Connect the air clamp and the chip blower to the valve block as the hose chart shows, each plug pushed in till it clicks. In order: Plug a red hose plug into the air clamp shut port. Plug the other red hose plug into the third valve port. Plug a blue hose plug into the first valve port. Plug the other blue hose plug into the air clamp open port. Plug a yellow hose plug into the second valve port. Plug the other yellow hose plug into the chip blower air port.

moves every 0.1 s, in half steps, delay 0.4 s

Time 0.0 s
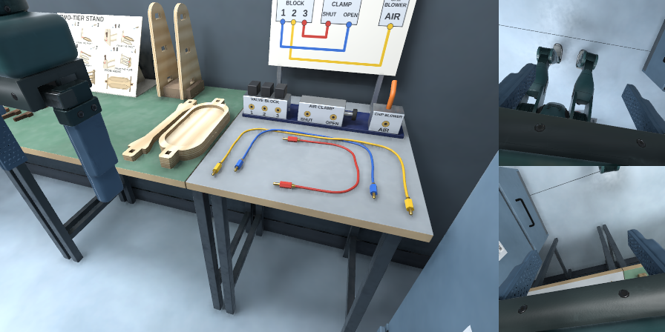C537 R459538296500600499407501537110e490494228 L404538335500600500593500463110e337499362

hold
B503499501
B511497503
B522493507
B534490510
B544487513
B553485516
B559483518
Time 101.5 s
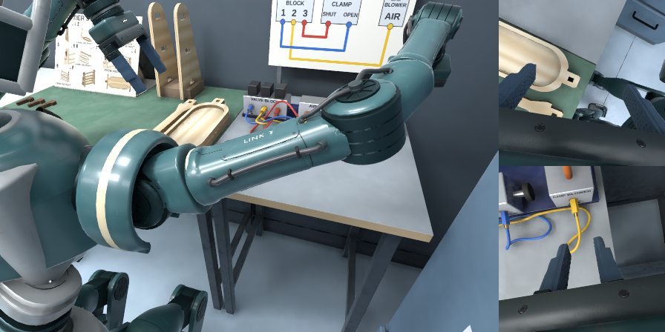C537 R594571404522588543596490473030e536538323 L449550394544590496491500400110e366540421

done
